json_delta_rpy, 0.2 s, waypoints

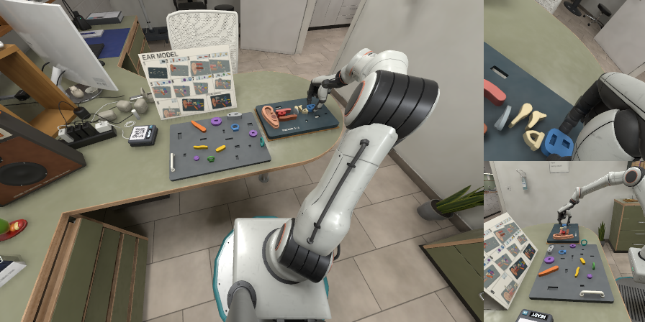R 731 -215 61, 0 0 -100, 97 25 0, 20, tips 22 38 176, 21 94 178, 9 64 89, -14 61 80, -31 59 72. Camera 13 155 602, 56 0 -83, 0 -100 0

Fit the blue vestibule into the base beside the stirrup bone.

{"arm": {"position": {"x": -0.1, "y": 0.1, "z": -5.0}, "grip": 0.03, "thumb": {"thumb_x": 1.0, "thumb_y": 14.1, "thumb_z": -3.0}, "index": {"index_x": 1.9, "index_y": -14.0, "index_z": -3.3}, "middle": {"middle_x": 0.0, "middle_y": 0.0, "middle_z": -0.1}, "ring": {"ring_x": -0.4, "ring_y": -0.3, "ring_z": 0.1}, "little": {"little_x": 0.6, "little_y": 0.0, "little_z": 0.0}}}
